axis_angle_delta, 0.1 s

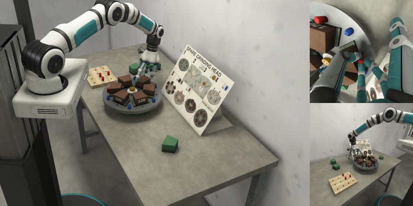R 393 532 109, -15 -25 -96, 97 -24 -9, 10, tips 0 -13 146, 94 -30 143, 8 10 147, -8 11 146, -91 -29 144. Base. Camera 489 -1056 1082, -3 81 -58, 100 4 2

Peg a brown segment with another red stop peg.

position: -0.1 0.0 -0.3; gripper: 0.0; thumb: 0.0 0.6 -0.3; index: 0.0 0.0 0.0; middle: -0.4 -0.5 -0.3; ring: 0.2 -0.4 -0.2; little: 0.1 0.0 0.1
base: 0.0 0.0 0.0
